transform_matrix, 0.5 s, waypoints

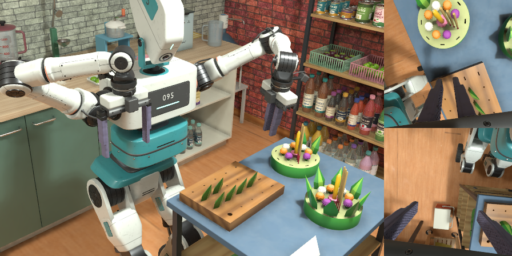R 303 -277 1107, 0 0 -100, 0 100 0, 128. L 424 227 1044, -15 4 -99, 97 -18 -15, 22. Base. Camera 1262 -897 1752, -66 60 -46, 66 75 3
right matrix: -1.000 0.000 0.000 0.303 0.000 1.000 -0.001 -0.277 0.000 -0.001 -1.000 1.107; gripper: 0.128
left matrix: 0.186 0.971 -0.147 0.424 0.983 -0.183 0.035 0.227 0.007 -0.151 -0.988 1.044; gripper: 0.022
base: 0.000 0.000 0.000

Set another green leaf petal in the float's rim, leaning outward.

right matrix: -1.000 0.000 0.000 0.303 0.000 1.000 0.000 -0.277 0.000 0.000 -1.000 1.107
left matrix: -0.070 0.966 -0.249 0.475 0.998 0.068 -0.016 0.122 0.002 -0.250 -0.968 0.977
